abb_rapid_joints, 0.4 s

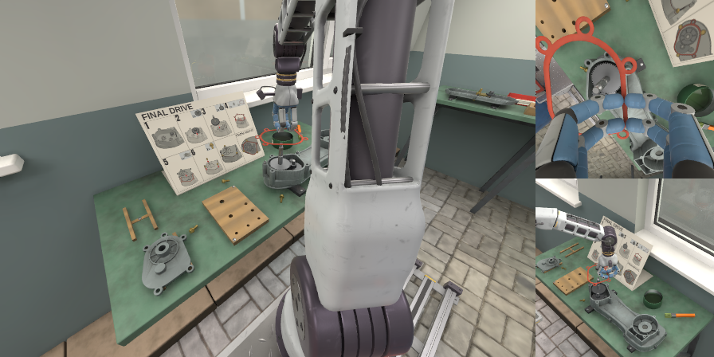R joints 34 18 98 0 66 -7, 736 -289 203, -2 2 -100, 89 -45 -2, 1, tips 18 -9 130, 18 8 130, -18 9 130, -18 -8 130. Torso joints 328. Base. Head -39 40. Camera 303 136 490, 59 -48 -64, -63 -77 0
MoveAbsJ [34.1,17.6,98.0,0.2,65.6,-7.5], vmax, fine, tool0;
g_MoveTo 0.6;
Set_thumb [18.5,-8.7,130.2];
Set_index [18.4,7.9,130.2];
Set_middle [-18.4,8.7,130.2];
Set_ring [-18.4,-8.3,130.4];
Set_torso [328.2];
Set_base [0.0,0.0,0.0];
Set_head [-39.3,40.1];

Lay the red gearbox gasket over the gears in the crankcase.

MoveAbsJ [36.5,18.8,98.1,0.1,64.4,-10.9], vmax, fine, tool0;
g_MoveTo 0.0;
Set_thumb [18.5,-8.1,129.2];
Set_index [18.4,6.0,129.1];
Set_middle [-18.4,6.4,128.8];
Set_ring [-18.4,-6.0,128.8];
Set_base [0.0,-0.1,0.0];
